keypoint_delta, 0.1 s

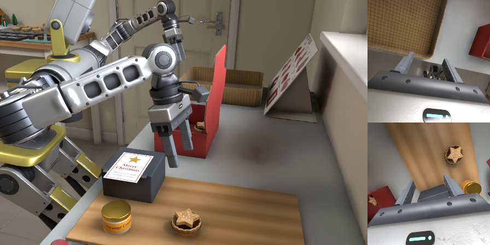R 2 353 637, 23 97 -9, -37 0 -93, 73. L -4 310 1375, 31 93 -20, -21 -14 -97, 73. Base. Camera 480, 1 40 92, 100 -2 0

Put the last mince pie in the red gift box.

R508501448501501497497500499 L500500500
